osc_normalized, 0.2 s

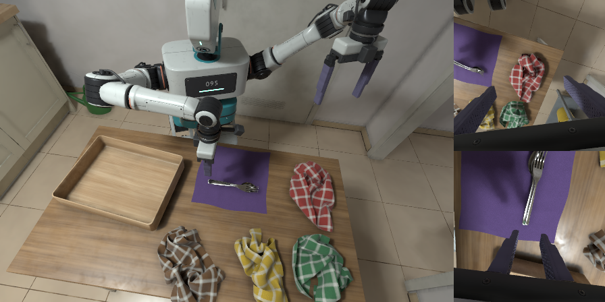R 451 -77 126, 1 0 -100, 92 -39 1, 40. L 438 324 361, 14 0 -99, -4 100 0, 128. Base. Camera 870 -169 800, -56 20 -80, 26 96 6

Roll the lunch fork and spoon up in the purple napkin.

[0.030, -0.027, -0.036, 0.011, 0.008, 0.000, 0.42, 0.090, -0.144, -0.147, -0.017, 0.043, 0.156, -0.69, 0.000, 0.000, 0.000]
